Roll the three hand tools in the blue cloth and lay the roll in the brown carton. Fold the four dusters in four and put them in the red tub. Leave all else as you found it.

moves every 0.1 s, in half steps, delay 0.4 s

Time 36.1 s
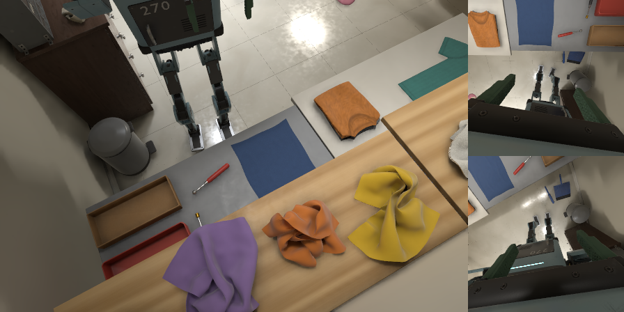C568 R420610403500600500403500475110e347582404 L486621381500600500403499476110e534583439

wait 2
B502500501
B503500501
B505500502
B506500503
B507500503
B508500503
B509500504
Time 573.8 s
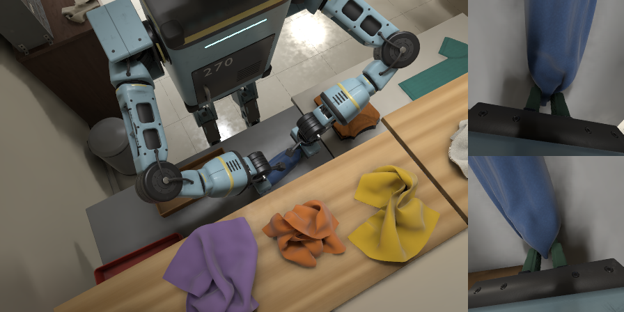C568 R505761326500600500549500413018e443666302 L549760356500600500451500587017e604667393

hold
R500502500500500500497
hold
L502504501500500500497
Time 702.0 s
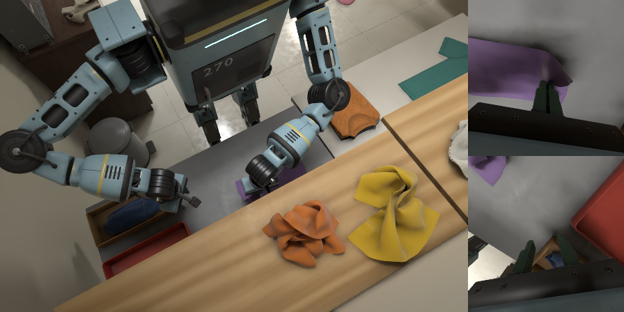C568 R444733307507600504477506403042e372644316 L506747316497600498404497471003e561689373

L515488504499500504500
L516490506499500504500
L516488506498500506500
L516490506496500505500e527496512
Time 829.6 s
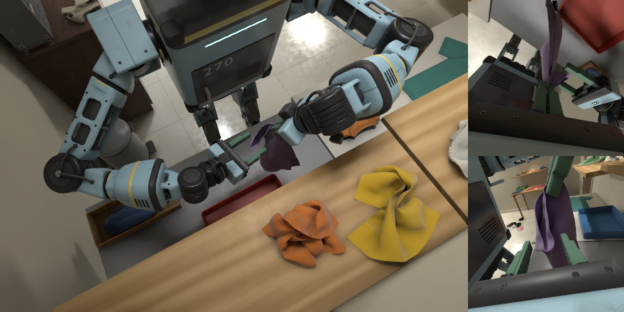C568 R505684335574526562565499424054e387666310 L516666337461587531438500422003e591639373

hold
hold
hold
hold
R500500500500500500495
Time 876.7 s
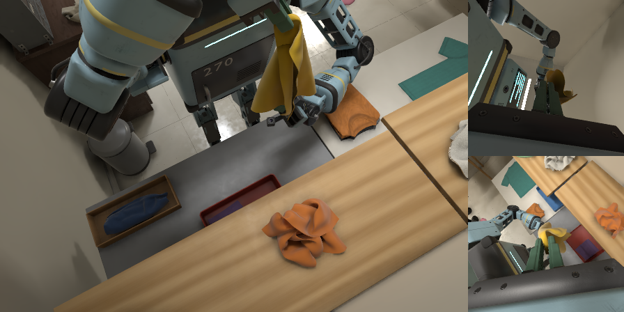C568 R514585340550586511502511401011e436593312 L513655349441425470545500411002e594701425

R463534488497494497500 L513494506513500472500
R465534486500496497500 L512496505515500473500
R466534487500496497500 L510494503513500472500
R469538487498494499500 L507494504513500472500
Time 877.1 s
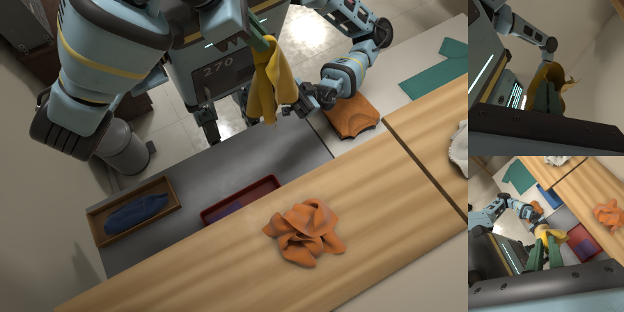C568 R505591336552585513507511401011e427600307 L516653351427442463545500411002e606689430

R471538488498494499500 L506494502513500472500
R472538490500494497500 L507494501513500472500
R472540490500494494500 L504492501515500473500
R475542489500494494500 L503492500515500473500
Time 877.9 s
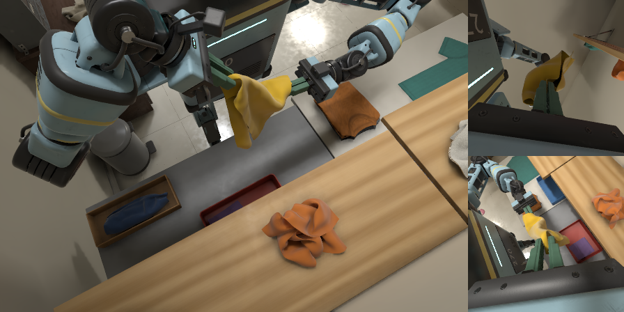C568 R491607331554583515515509401011e409617301 L520651352412483455545500411002e620657434

R475548489500494494500 L503490500515502473500e490412497
R478550489501494493500 L503490500513500472500e484408497
R479554490501492493500 L503492500513500472500e478406498
R482554493500492494500 L506494500516500472500e473408498
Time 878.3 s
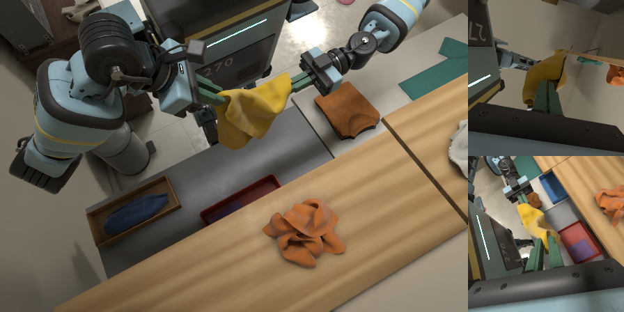C568 R485617328558580518521507402011e400627302 L520649352411508455546500411002e621637434

R485552496500494494500 L506492500514500470500
R487558497500494494500 L506496500513500472500
R491558498501492493500 L506496500513500472500e465432494
R496558499501492493500 L506498500513500472500e467442493
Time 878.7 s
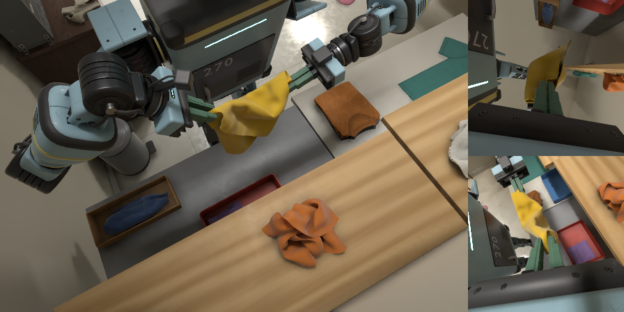C568 R480629326561576521526506404011e388637305 L521647352415531457545500411002e618617433

R499558502502494491500e457518532 L504498498515498473500e466448487
R500558503502496488500 L503498500515498473500e467456483
R500560503502496488500 L500498500513500472500
R502564504503494490500 L500500497513502472500e468462476
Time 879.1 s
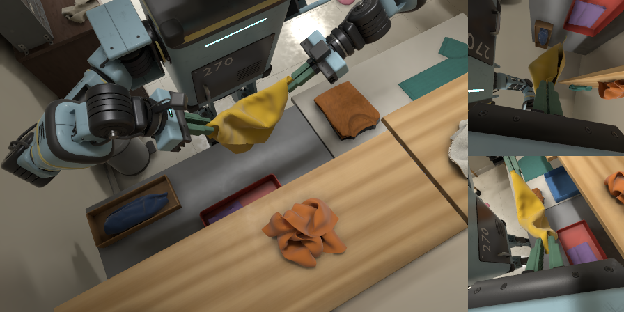C568 R478641325564573525532504405011e378644311 L522646352424553462545500411002e611600432

R505564504503494490500 L498500496513502472500e468468470
R505566504503496490500 L498500496515500473500e467470467
R506566505502496488500 L498498496515500473500e466472466
R508568506502494488500 L495500496513500472500e466474463
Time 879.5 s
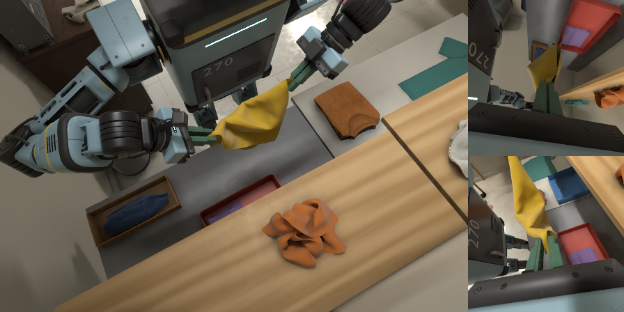C568 R478652326568568528535503406011e370648319 L523646352436569467546500411002e603589429

R509572508503494490500 L495502496513500472500e465480458
R512570507503496490500 L495500493513500472500e465482458
R515574510503494490500 L495502493515500473500e465488452
R517574511503494490500 L494500495515500473500e463490454
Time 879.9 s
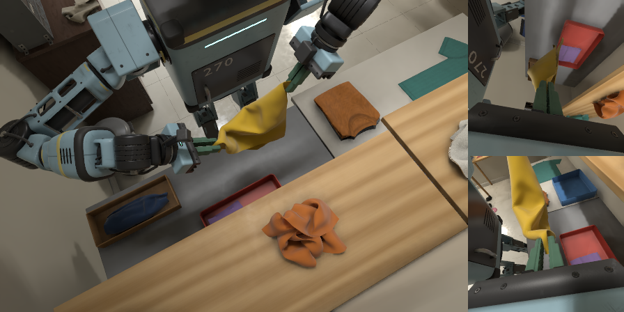C568 R479669327573561533540502408011e365651324 L522646352454586477545500411002e596582422

R510548506501498493500 L495500496510500482500e475492471
R503518503
hold
hold
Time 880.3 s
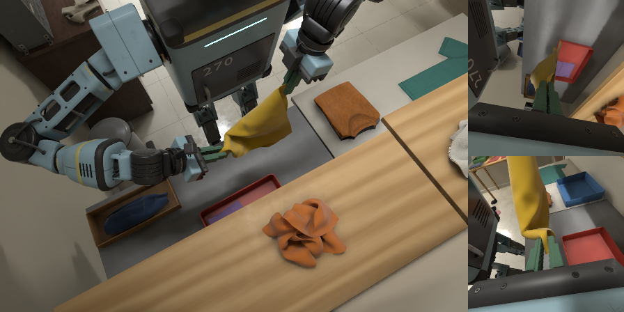C568 R481683328575554537543501410011e365657325 L521646351471595485545500411002e588579412

hold
hold
hold
R500500500500500500534
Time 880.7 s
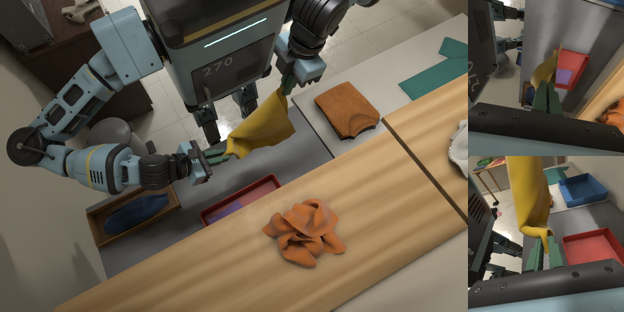C568 R483691330577551539545500411011e365660326 L521646350482598491545500411002e585578408

hold
hold
hold
hold
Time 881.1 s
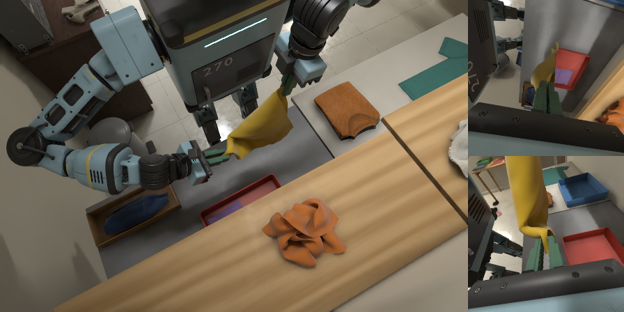C568 R483691330577551539545500411011e365660326 L521646350481598491545500411002e585578408

hold
hold
hold
hold
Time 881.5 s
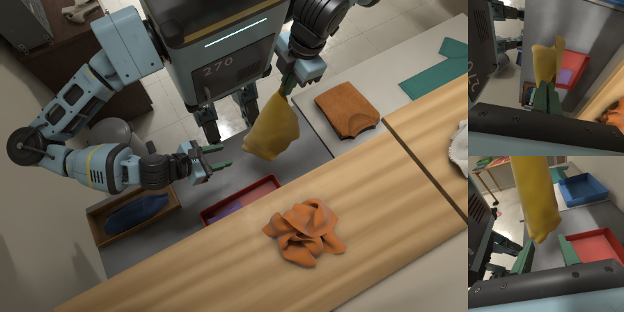C568 R483691330577551539545500411045e365660326 L521646350481598491545500411002e585578408

hold
hold
hold
R490506494503500497500
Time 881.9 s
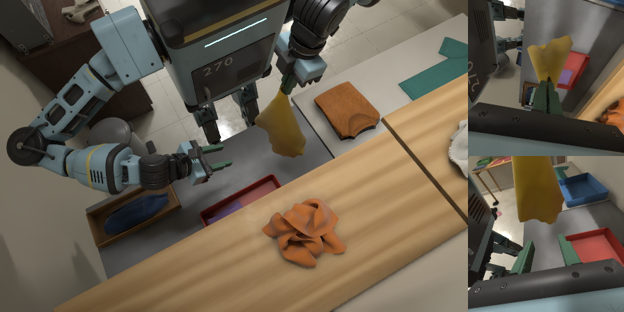C568 R483691330577551539545500411045e365660326 L521646350481598491545500411002e585578408

R478514489502500494500
R473516488502500494500
R475516487502500494500
R476516488502500494500
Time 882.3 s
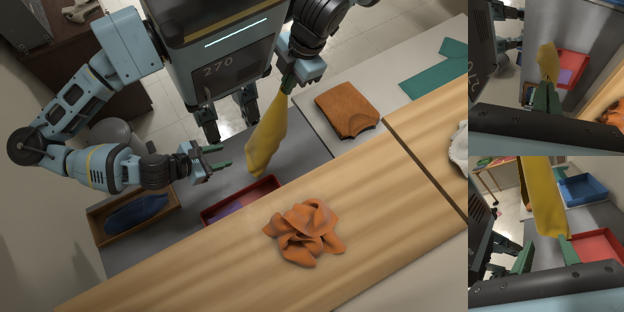C568 R483691330577551539545500411045e365660326 L521646350481598491545500411002e585578408

R475518487504500495500
R475518487505498494500
R476516488502500494500
R485508493501500496500
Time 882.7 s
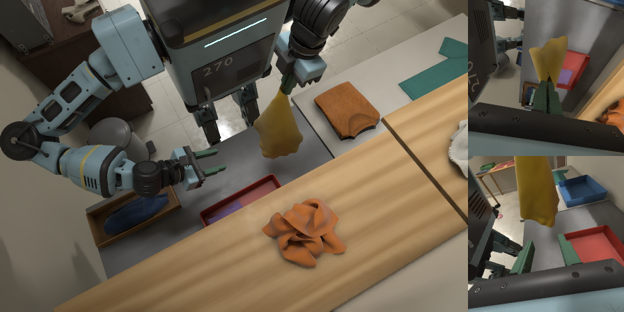C568 R478695327579547540545500411045e362657329 L521646350481598491545500411002e585578408

R496502499
hold
hold
hold
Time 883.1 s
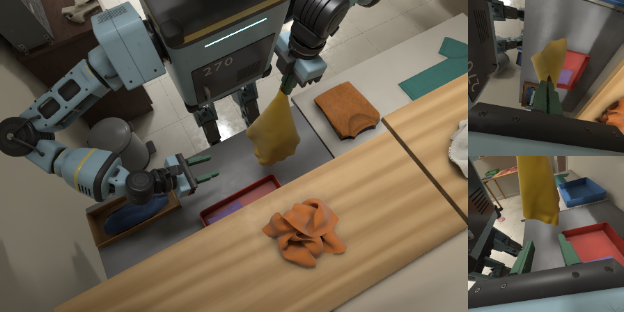C568 R472698324581542541545500411045e359655332 L521646350481598491545500411002e585578408

hold
hold
hold
hold
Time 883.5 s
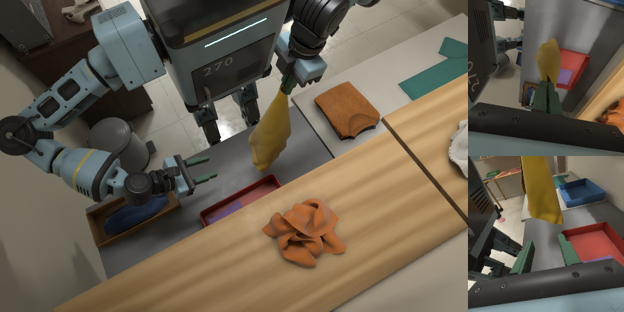C568 R472699324581541541545500411045e359655332 L521646350481598491545500411002e585578408

hold
hold
hold
hold
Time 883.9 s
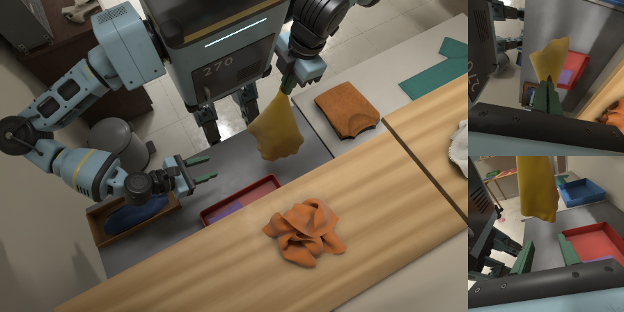C568 R472699324581541541545500411045e359655332 L521646350481598491545500411002e585578408

hold
hold
hold
hold
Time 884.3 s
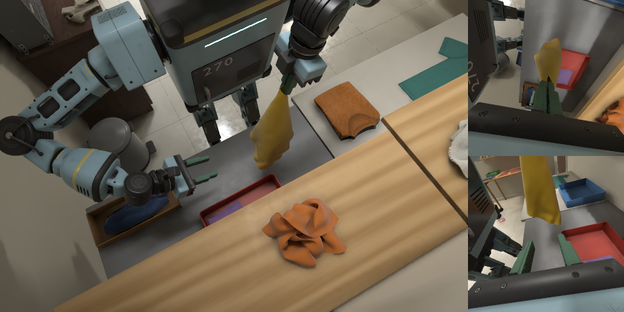C568 R472699324581541541545500411045e359655332 L521646350481598491545500411002e585578408

hold
hold
hold
hold
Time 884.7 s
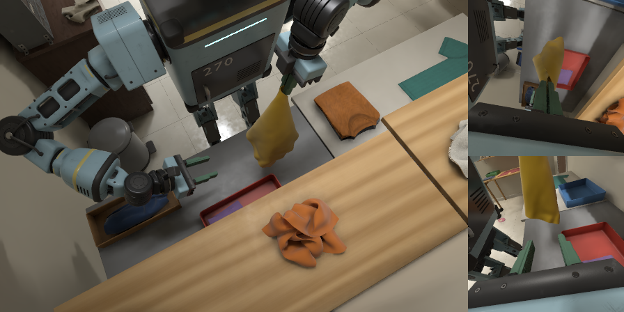C568 R472699324581541541545500411045e359655332 L521646350481598491545500411002e585578408

hold
hold
hold
hold
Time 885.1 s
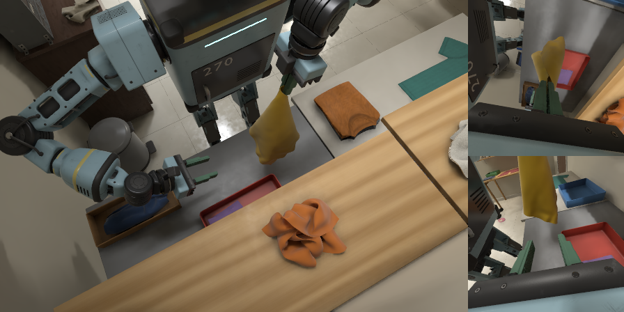C568 R472699324581541541545500411045e359655332 L521646350481598491545500411002e585578408

hold
hold
hold
hold
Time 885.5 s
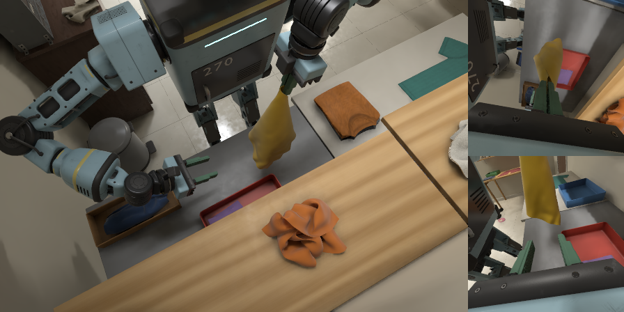C568 R472699324581541541545500411045e359655332 L521646350481598491545500411002e585578408

hold
hold
hold
hold
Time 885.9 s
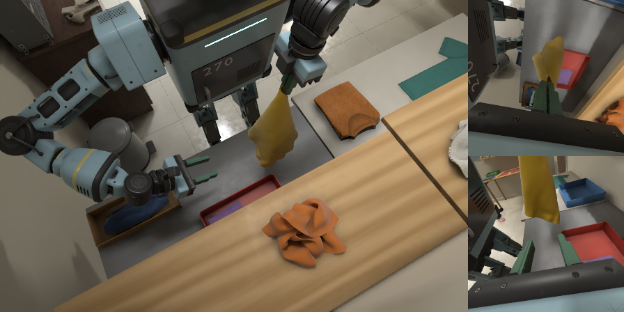C568 R472699324581541541545500411045e359655332 L521646350481598491545500411002e585578408

hold
hold
hold
hold
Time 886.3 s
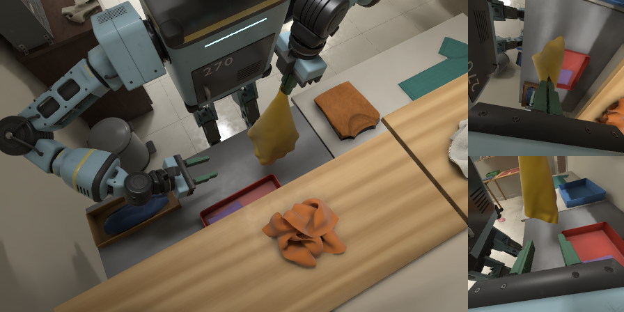C568 R472699324581541541545500411045e359655332 L521646350481598491545500411002e585578408

hold
hold
hold
hold
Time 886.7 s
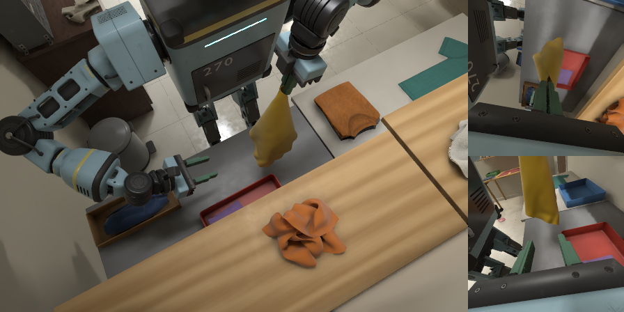C568 R472699324581541541545500411045e359655332 L521646350481598491545500411002e585578408

hold
hold
hold
hold
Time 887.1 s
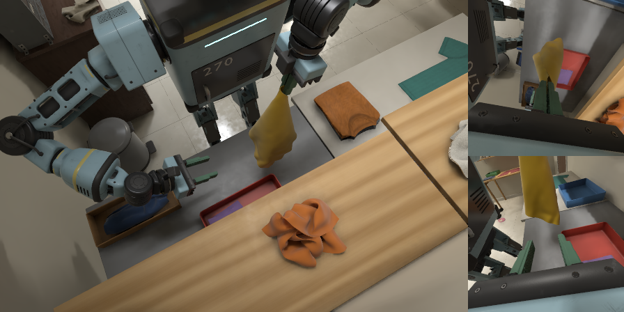C568 R472699324581541541545500411045e359655332 L521646350481598491545500411002e585578408

hold
hold
hold
L500500500501488498500e501504496
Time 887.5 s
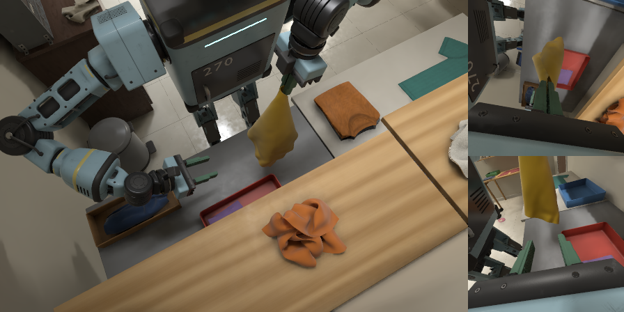C568 R472699324581541541545500411045e359655332 L521646350481598491545500411002e585578408

L498500499503478497500e502506491
L497500497503474497500e502506488
L496498499503474497500e501504490
L498500499504474498500e501506490
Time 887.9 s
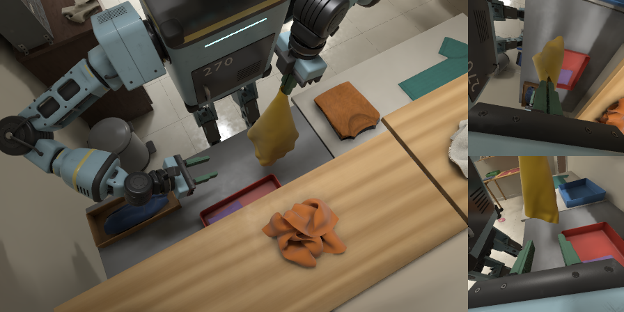C568 R472699324581541541545500411045e359655332 L521646350482598491546500411002e585578408

L498502499504474498500e503510487
L498500499503474497500e502508488
L496498499503474497500e499504489
L497500497504476498500
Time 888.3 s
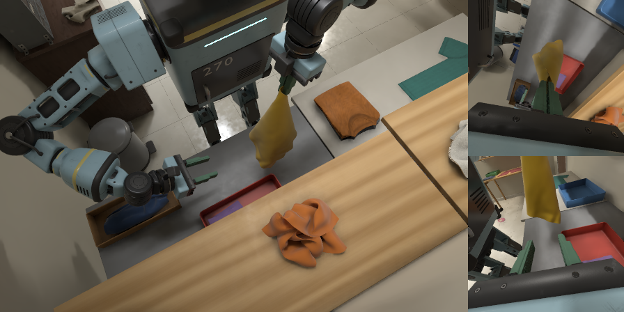C568 R472699324581541541545500411045e359655332 L520646350486598490563501422002e585579406

L498500499504476498500
L498502499504474498500
L498500499503474497500e490494497
L498498499503474497500e496502492
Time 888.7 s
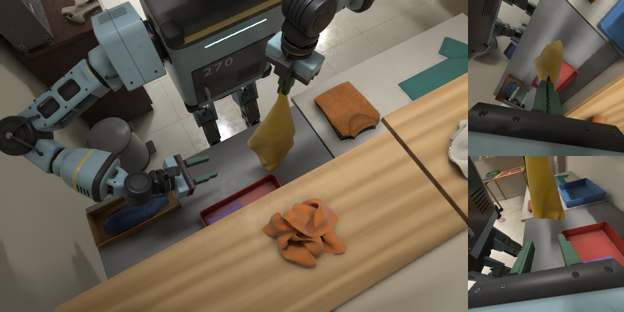C568 R472698324581541541545500411045e359655332 L520646350489599490577502436002e585581403

L498500499503474497500
L498500499504474498500
L497500500504474498500e492498494
L497500500503474497500e499508486
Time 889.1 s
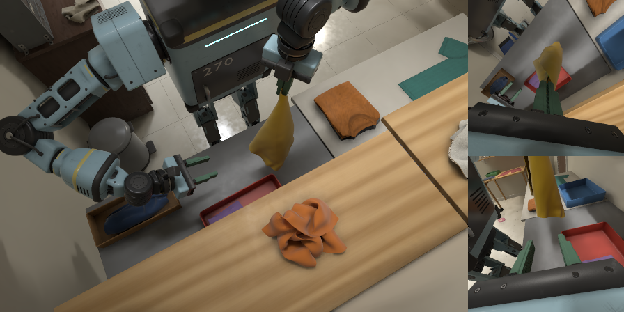C568 R472699324581541541545500411045e359655332 L519646349493599491588502452002e582579403

L498500499503474497500
L500500500504474498500
L500498500503474497500
L498500499501476498500e495500493
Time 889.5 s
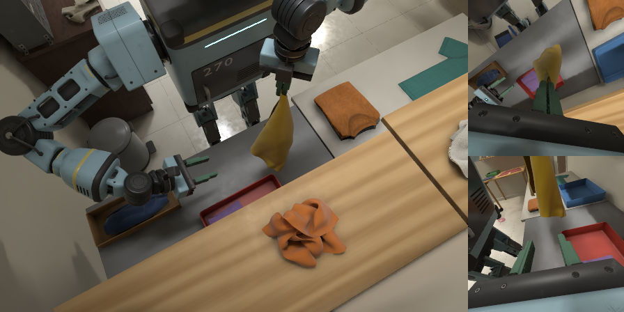C568 R472698324581541541545500411045e359655332 L519646349496600492595502469002e580579401

L498500499503476500500e500508487
L498500499504474501500
L497502500504474501500
L497498500502474501500
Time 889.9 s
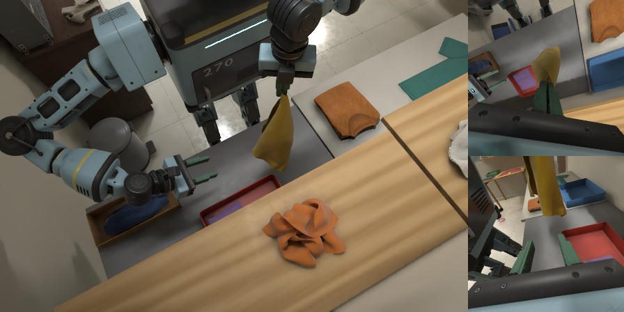C568 R472698324581541541545500411045e359655332 L519646349499600494599500488002e578578400

L497500500503474503500
L498500499503474503500
L498500499504474501500
L498500499504474501500e501504493
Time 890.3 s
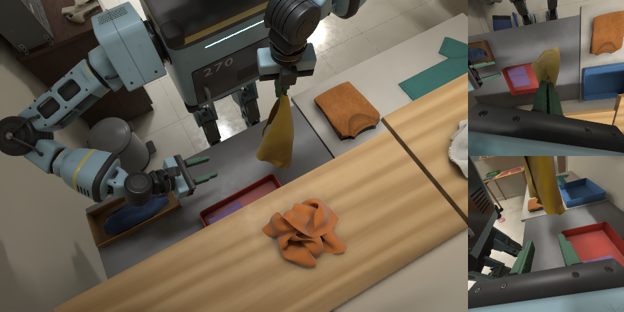C568 R472699324581541541545500411045e359655332 L518646349500600497599501510002e577578399

L498500499502474501500e509512489
L498500499502474501500
L497502500504476501500
L497498500503474503500
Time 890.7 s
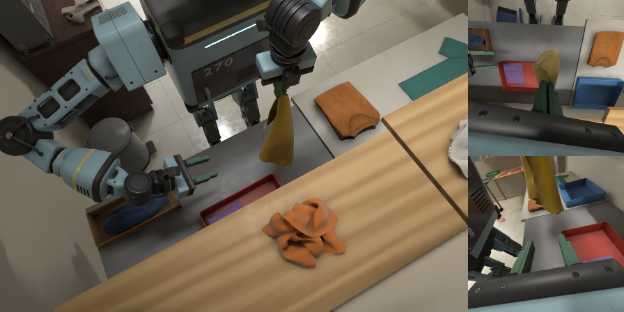C568 R472699324581541541545500411045e359655332 L518646349499600499595501530002e576577399

L498498499503474503500
L498500499503474503500
L498502499503474500500
L498500499503474500500e498502496
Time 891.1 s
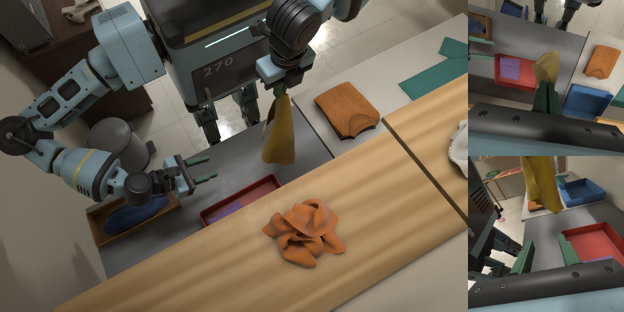C568 R472699324581541541545500411045e359655332 L517646348498600501588502548002e576578398

L498498499503474503500e512512492
L498500499503474503500
L498500499503474503500
L498502499504476501500
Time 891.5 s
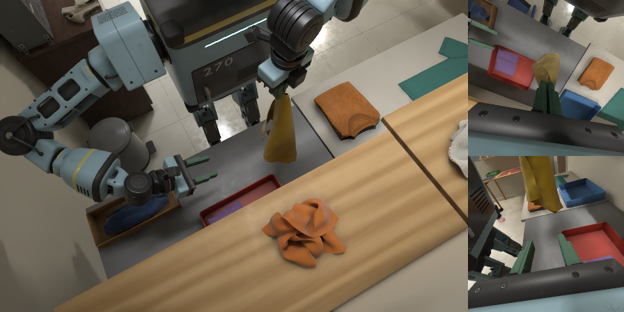C568 R472699324581541541545500411045e359655332 L517646348496600503576501565002e575577398

L498500499503478500500
L498500499502486501500
L500500500
L502500501500498500500
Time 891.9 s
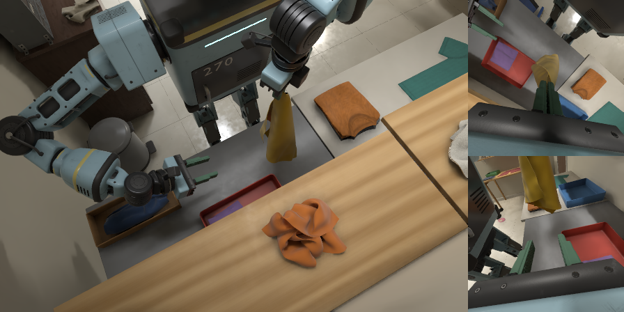C568 R472699324581541541545500411045e359655332 L516646348493600504562501579002e576578397

hold
hold
hold
hold
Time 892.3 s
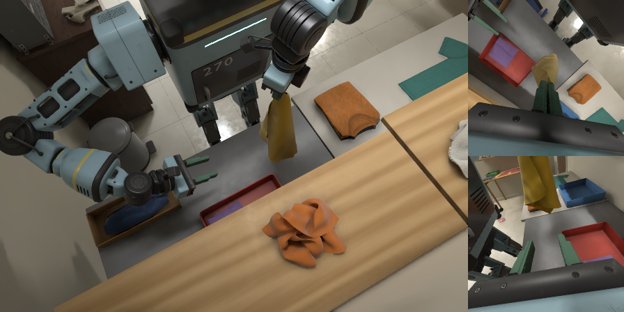C568 R472699324581541541545500411045e359655332 L516646348493600505555500584002e575577398

hold
hold
hold
hold
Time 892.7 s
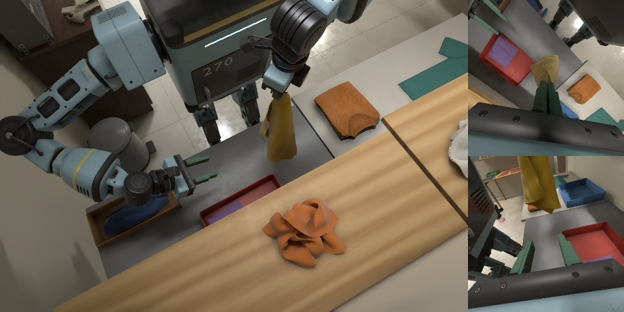C568 R472699324581541541545500411045e359655332 L516646348493600505554500584002e575577398

hold
hold
hold
hold
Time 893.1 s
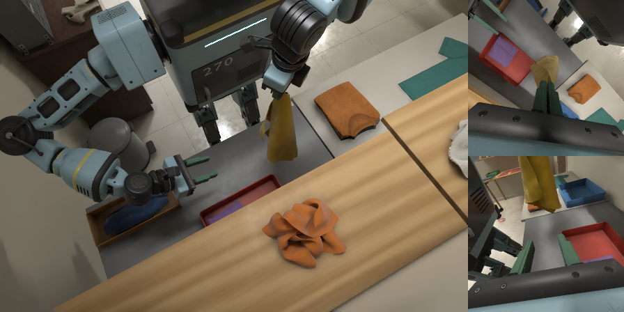C568 R472699324581541541545500411045e359655332 L516646348493600505555500584002e575577398

hold
hold
hold
hold
hold
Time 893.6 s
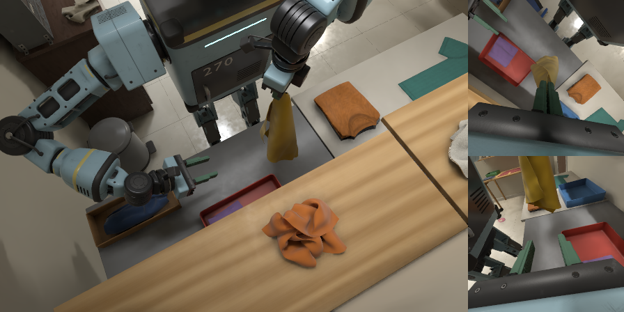C568 R472699324581541541545500411045e359655332 L516646348493600505555500584002e575577398

hold
hold
hold
hold
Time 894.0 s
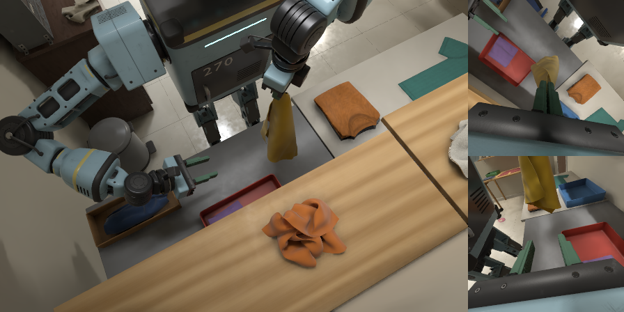C568 R472699324581541541545500411045e359655332 L516646348493600505555500584002e575577398

hold
hold
hold
L500500500500502500500
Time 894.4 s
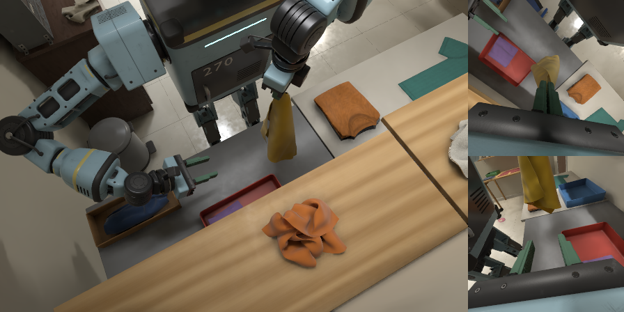C568 R472699324581541541545500411045e359655332 L516646348493600505555500584002e575577398

L500500497502512501500
L501500496503520503500
L503500497503524503500
L501500498502526501500
